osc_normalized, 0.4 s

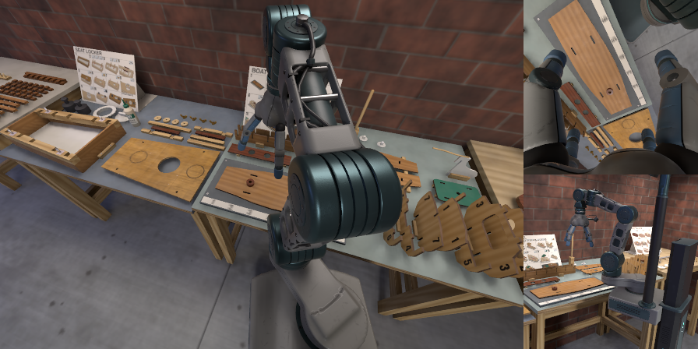R 420 124 282, 0 0 -100, 0 100 0, 160, tips 0 -93 158, 93 0 158, 0 93 158, -93 0 158. Base. Head 0 52. Camera 17 163 665, 62 0 -78, 0 -100 0

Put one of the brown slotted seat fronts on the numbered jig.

[0.000, 0.000, 0.000, 0.000, 0.000, 0.000, -1.00, 0.000, 0.000, 0.000, 0.000, 0.000, 0.000, 0.000, 0.000, 0.000, 0.000, 0.000, 0.000, 0.235, -0.022, -0.302, 0.000, 0.000]
